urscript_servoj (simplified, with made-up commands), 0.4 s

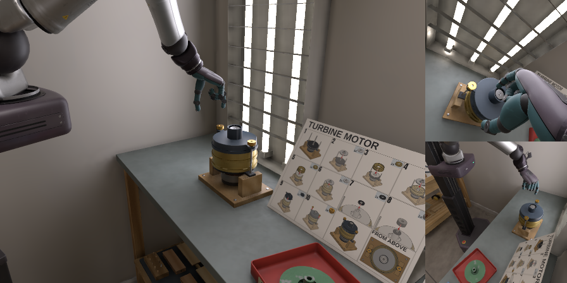R joints 46 58 55 101 73 -48 -83, 610 -94 289, 1 0 -100, 86 -50 1, 49, tips 15 3 124, 15 91 125, 7 44 73, -10 41 64, -22 39 58. Torso joints 902. Base. Camera -192 -754 572, 72 59 -37, 63 -78 -1
servoj([0.7947, 1.0172, 0.9518, 1.7684, 1.2712, -0.8294, -1.4449])
rq_move(125)
set_thumb([0.015, 0.003, 0.124])
set_index([0.015, 0.091, 0.125])
set_middle([0.007, 0.044, 0.073])
set_ring([-0.010, 0.041, 0.064])
set_little([-0.022, 0.039, 0.058])
set_torso([0.902])
set_base([0.000, 0.000, 0.0000])

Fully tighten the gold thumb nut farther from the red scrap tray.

servoj([1.0198, 0.8278, 1.0388, 2.0301, 1.2886, -0.7263, -1.4749])
rq_move(123)
set_thumb([0.016, 0.003, 0.125])
set_middle([0.007, 0.044, 0.074])
set_ring([-0.010, 0.040, 0.066])
set_little([-0.021, 0.039, 0.059])
set_torso([0.901])
set_base([0.000, 0.000, 0.0004])
